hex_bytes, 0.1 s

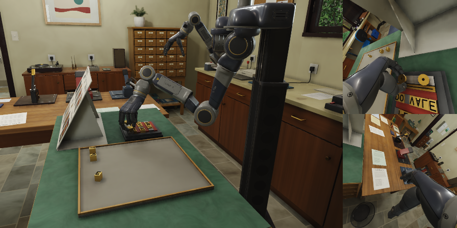R 20 135 1558, 0 100 0, -96 0 29, 96, tips 15 -12 123, 21 106 124, 4 106 125, -13 107 122, -28 104 102. L -174 396 998, 4 100 5, 65 -6 76, 26, tips 15 -25 124, 24 -66 125, 6 -68 125, -10 -40 66, -21 -40 59. Base. Camera 446, 1 32 95, 100 -2 0

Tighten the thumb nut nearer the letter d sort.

800800800800800800000800800800800800800800800800800800800800800800800800800800800800CC48008008007FB7E48047F9822800800800800800800800800800800
